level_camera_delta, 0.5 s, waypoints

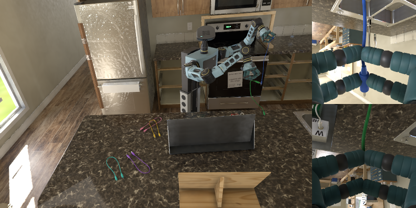R 626 777 1419, 19 81 -55, 94 0 33, 0, tips 19 -4 108, 19 6 108, -19 4 104, -19 -5 106. L 925 661 1873, 38 58 -72, 89 0 47, 0, tips 19 4 107, 19 -6 110, -19 -10 107, -19 10 107. Base. Camera 1146, -5 54 84, 100 8 0

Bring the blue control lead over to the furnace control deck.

R367661483549509515501t500513488i500480481m500487489r500515486 L499499499500500500500t500489490i500520479m500518483r500482485 B500500500
